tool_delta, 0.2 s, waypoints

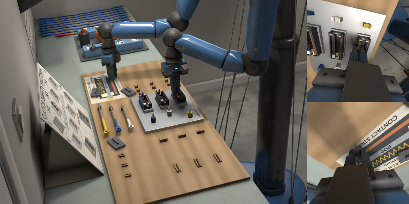R -262 863 1751, 0 100 0, -28 0 -96, 20. L 21 817 1489, 0 100 0, 97 0 26, 7. Base. Camera 890, -4 50 86, 100 8 0

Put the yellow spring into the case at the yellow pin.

R500500501500500499487 L500500500499499500507 B500500500
